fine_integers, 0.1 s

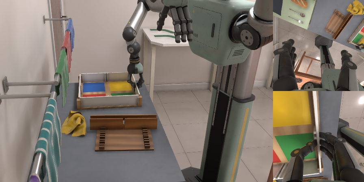R 265 -393 66, -8 2 -100, -95 30 8, 0, tips 0 -10 144, 23 8 146, 0 7 146, -23 7 147. L 444 195 552, 0 0 -100, 0 -100 0, 126, tips 0 76 145, 23 -74 147, 0 -74 147, -23 -74 147. Base. Camera 993 1001 800, -42 -79 -44, -89 45 3
26507,-39263,6566,18269,-24929,-1030,0,0,-992,14434,2303,769,14605,0,731,14617,-2303,696,14687,44430,19490,55151,-31403,-6,32,12610,0,7573,14486,2303,-7404,14655,0,-7404,14655,-2303,-7404,14655,0,0,0

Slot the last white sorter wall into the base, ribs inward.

26525,-39280,6372,18264,-24933,-1019,0,0,1819,12824,2303,-1021,13708,0,-1160,13617,-2303,-1135,13801,44433,19519,55145,-31412,-7,18,12610,0,7573,14486,2303,-7404,14655,0,-7404,14655,-2303,-7404,14655,2,3,0
